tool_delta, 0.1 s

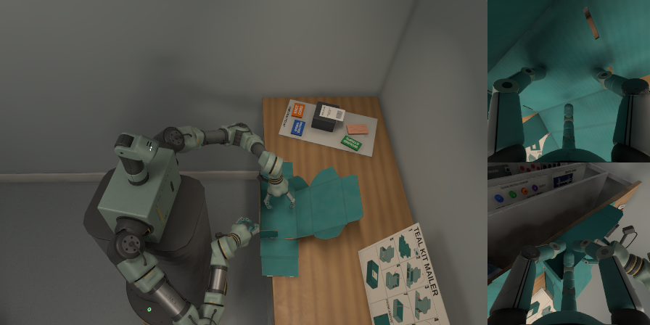R 32 1451 689, 45 59 67, 33 -81 49, 12, tips 0 -14 147, 12 7 147, -11 7 147. L 164 1481 816, 21 96 -17, 13 14 98, 81, tips 0 49 146, 42 -24 147, -42 -24 147. Base. Camera 2356, 0 82 57, 100 0 0

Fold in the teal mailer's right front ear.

R490504501500500500501t500500500i500500500m500500500 L503501508499499500508t500502500i510496501m499500500 B500500500
